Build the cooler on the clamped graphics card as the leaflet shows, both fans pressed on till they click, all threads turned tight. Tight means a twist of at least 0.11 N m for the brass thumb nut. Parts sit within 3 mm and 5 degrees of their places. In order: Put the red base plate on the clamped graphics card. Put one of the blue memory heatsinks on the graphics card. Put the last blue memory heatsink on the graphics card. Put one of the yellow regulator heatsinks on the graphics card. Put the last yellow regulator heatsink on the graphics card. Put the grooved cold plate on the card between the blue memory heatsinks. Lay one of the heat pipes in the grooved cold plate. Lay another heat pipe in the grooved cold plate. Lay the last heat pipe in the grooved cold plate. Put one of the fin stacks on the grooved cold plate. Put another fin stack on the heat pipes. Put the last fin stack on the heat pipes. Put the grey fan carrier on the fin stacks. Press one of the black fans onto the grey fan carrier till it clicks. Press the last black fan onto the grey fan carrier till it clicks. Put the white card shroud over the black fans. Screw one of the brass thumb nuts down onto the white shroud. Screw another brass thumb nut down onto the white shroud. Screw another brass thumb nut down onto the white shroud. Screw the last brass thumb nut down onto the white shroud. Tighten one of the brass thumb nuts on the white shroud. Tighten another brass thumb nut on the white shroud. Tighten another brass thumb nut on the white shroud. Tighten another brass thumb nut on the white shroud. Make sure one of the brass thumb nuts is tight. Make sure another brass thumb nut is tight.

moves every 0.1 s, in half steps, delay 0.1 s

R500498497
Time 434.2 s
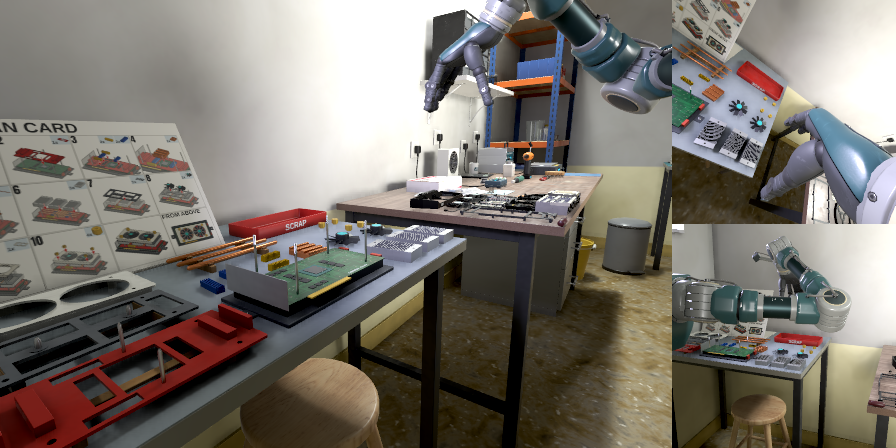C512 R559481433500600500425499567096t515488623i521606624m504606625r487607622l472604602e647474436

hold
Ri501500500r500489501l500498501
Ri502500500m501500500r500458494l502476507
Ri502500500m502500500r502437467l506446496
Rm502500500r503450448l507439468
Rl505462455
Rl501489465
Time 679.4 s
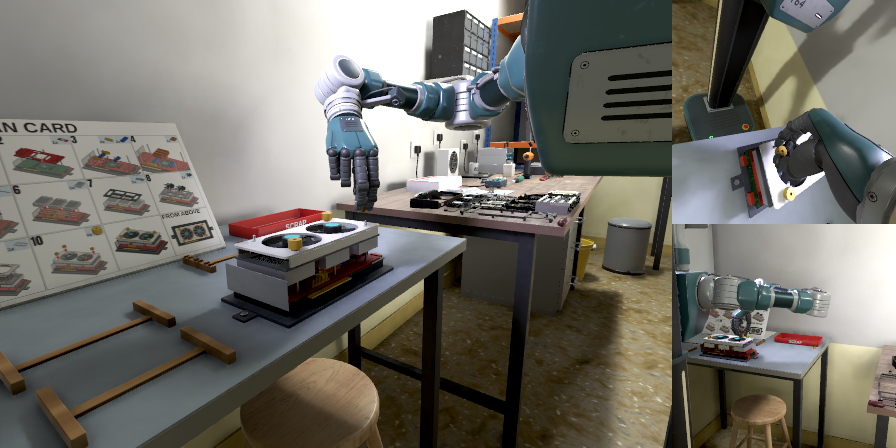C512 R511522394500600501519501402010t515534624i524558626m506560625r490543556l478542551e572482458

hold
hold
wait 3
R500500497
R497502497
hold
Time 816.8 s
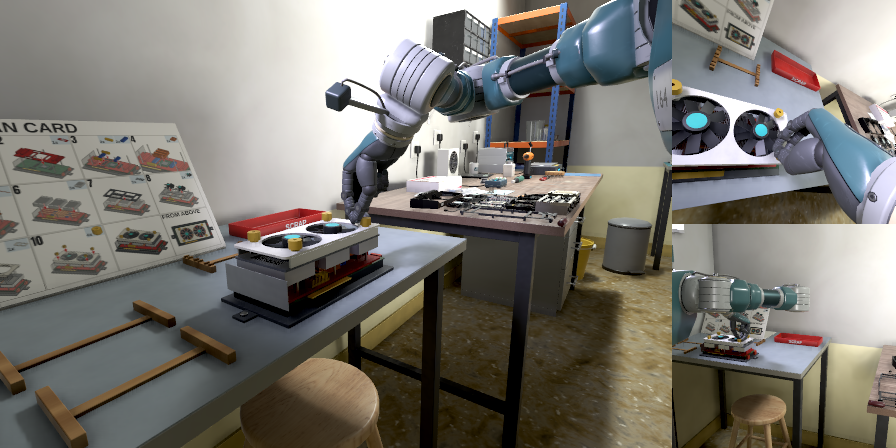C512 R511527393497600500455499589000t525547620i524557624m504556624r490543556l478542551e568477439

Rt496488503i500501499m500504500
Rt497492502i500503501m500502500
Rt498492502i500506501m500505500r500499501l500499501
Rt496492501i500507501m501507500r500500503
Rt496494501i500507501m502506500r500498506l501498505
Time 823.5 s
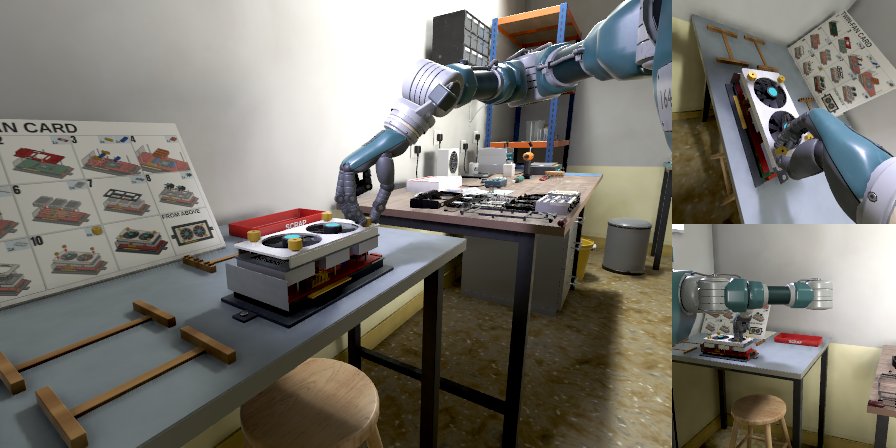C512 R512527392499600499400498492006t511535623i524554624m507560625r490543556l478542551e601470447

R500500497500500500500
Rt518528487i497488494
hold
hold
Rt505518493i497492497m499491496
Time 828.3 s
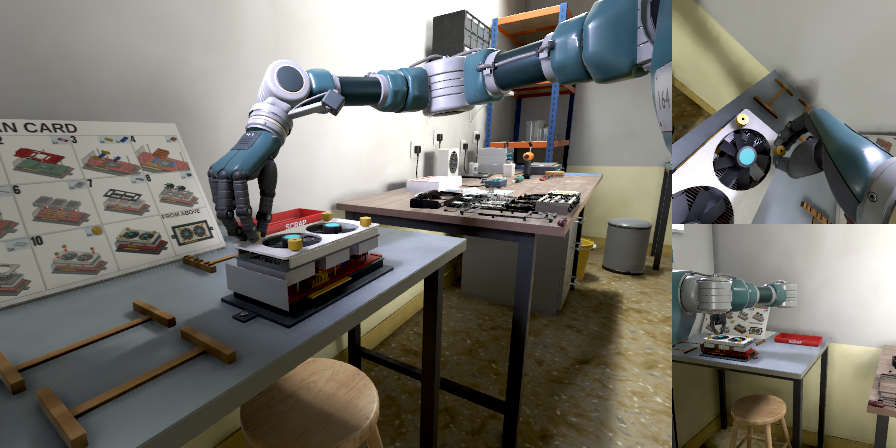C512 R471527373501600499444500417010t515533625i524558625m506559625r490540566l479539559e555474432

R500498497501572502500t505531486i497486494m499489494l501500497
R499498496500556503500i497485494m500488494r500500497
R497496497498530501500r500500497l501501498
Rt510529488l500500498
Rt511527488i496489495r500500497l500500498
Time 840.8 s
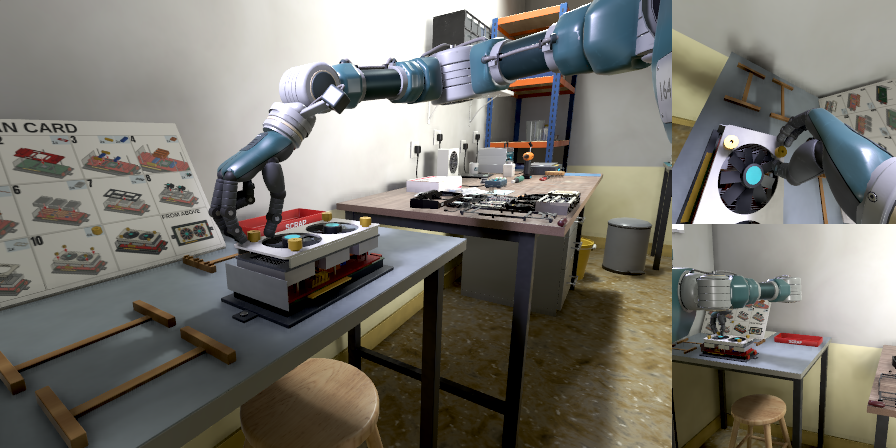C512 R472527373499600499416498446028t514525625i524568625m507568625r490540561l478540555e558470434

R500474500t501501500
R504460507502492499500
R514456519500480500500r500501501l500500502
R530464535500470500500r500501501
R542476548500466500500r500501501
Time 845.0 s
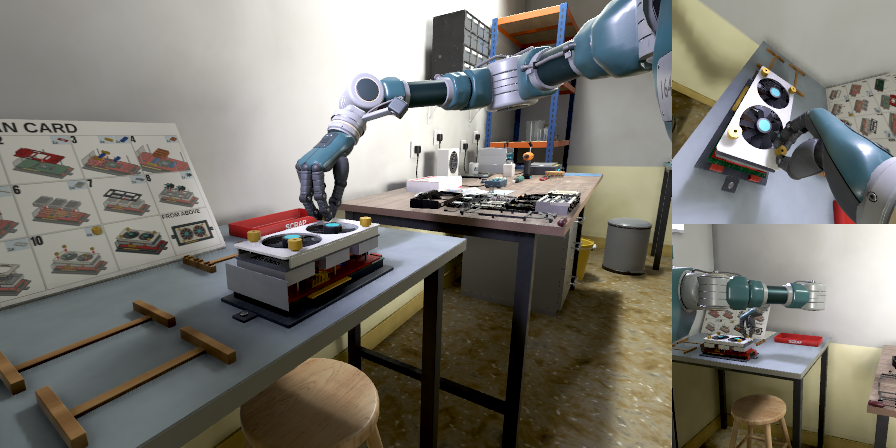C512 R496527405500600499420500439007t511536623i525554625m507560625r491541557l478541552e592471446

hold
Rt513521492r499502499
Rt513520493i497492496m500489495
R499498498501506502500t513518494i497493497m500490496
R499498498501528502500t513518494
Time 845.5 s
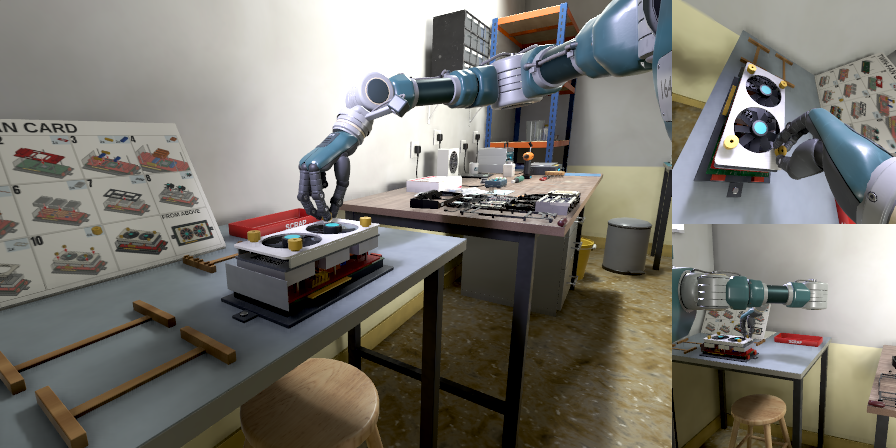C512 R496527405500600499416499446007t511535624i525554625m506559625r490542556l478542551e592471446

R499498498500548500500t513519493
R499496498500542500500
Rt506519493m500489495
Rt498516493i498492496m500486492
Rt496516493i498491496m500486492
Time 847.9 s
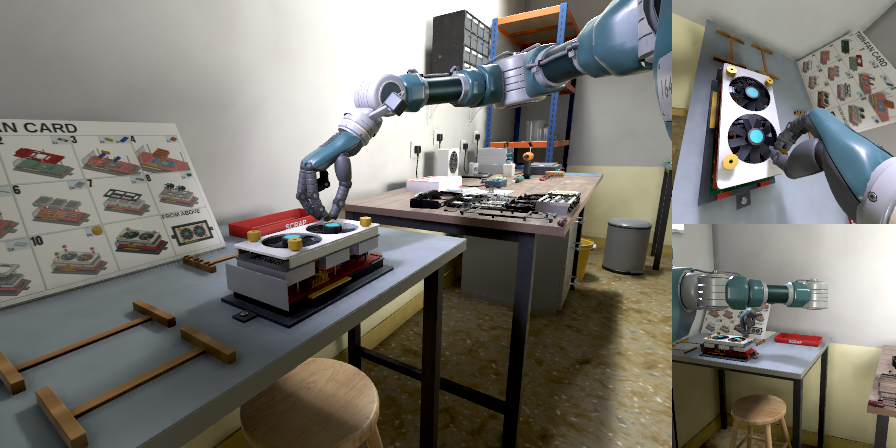C512 R496527403498600497405498468005t522537623i523553624m506560625r490543556l478542551e594471446

Rt498495501i500506501m500505500r500500501l500500501
Rt495487501i501513501m500510500r500500503
Rt494482501i501519501m500514500r500499503l501498505
Rt496481501i501520501m500517500r500498507l500499503
Rt498485500i500517500m500515500l501497504
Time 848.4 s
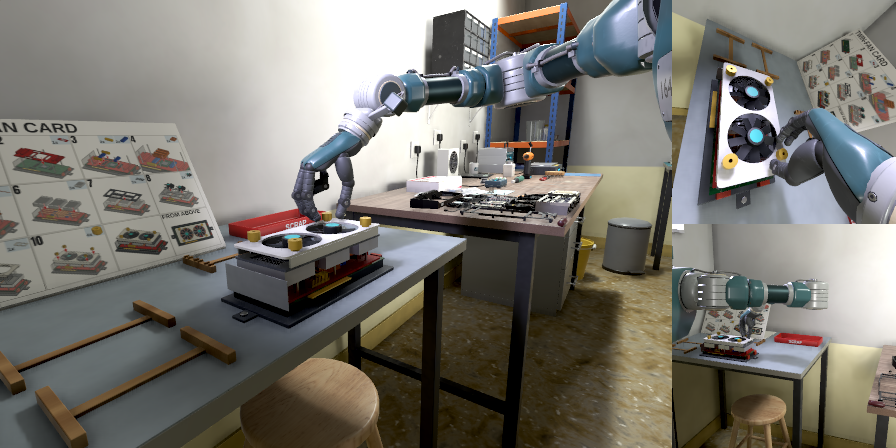C512 R496527403498600498405498468041t516518624i524574625m506575625r490541560l478540555e594471446

Rt499491500m500509500r500500504l501499503
Ri500505500r500500502l501499504
Ri500502500r500500502l500500502
hold
Rl500500501
R502496499
R501486502504500499500
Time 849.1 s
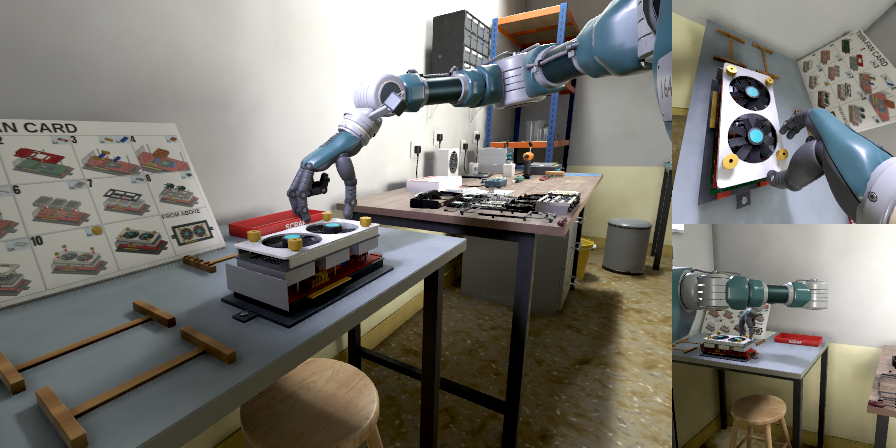C512 R496527403499600498405498467060t515509624i524584625m506584625r490540566l478539559e594471446

R502472506
R501452504
R503434500
R503416495
R506406492
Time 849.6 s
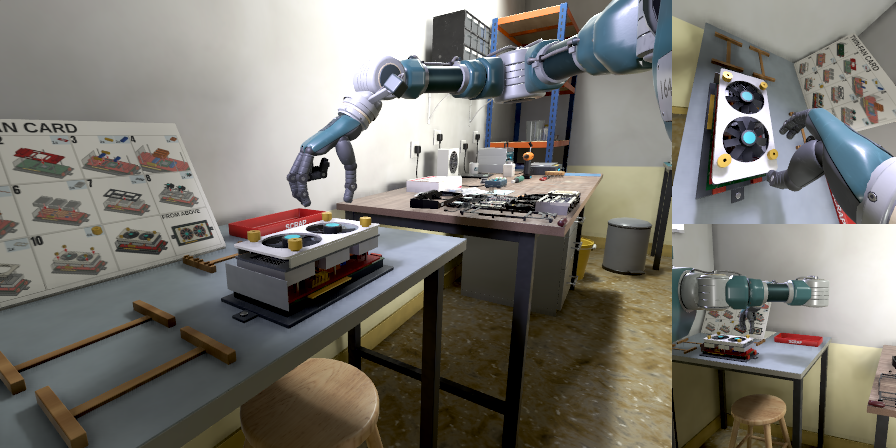C512 R496517405499600499405499467060t515509624i524584625m506584625r490540566l478539560e595467446

R508412491
R509424492e502468499
R508446493
R506464495
R503482495
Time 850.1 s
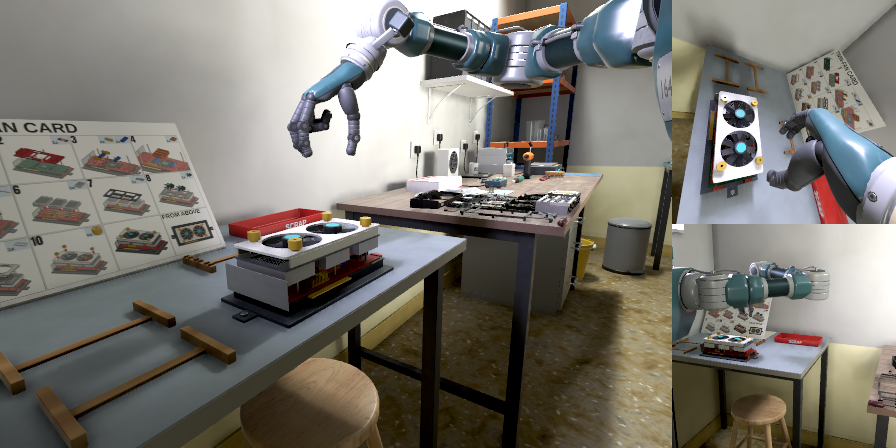C512 R498499403499600500405499467060t515509624i524584625m506584625r490540566l478539560e595460446

R500492497
hold
hold
hold
hold
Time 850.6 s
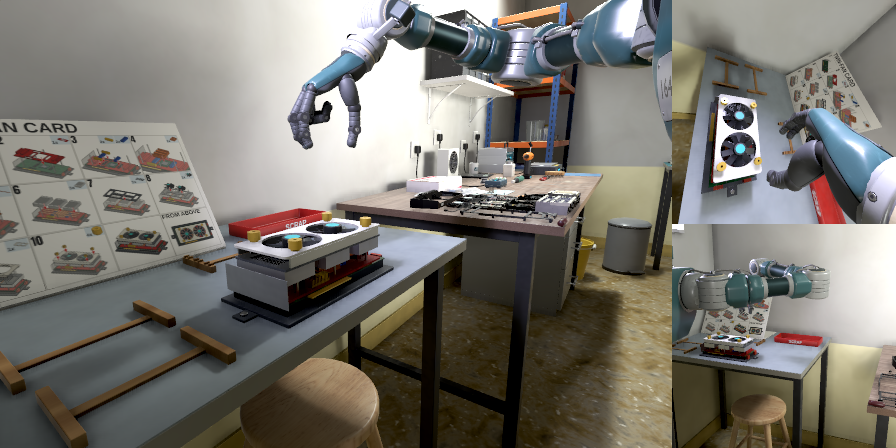C512 R498497403499600499405499467060t515509624i524584625m506584625r490540566l478539560e595460446

hold
hold
hold
hold
hold
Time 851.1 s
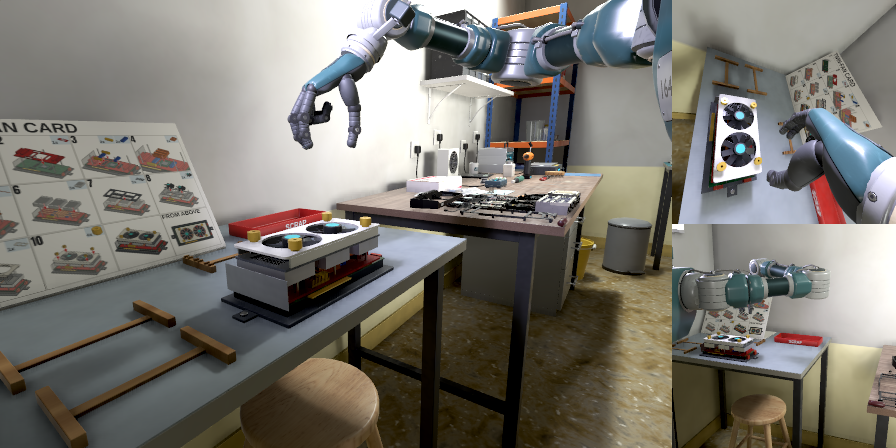C512 R498497403499600499405499467060t515509624i524584625m506584625r490540566l478539560e595460446

done
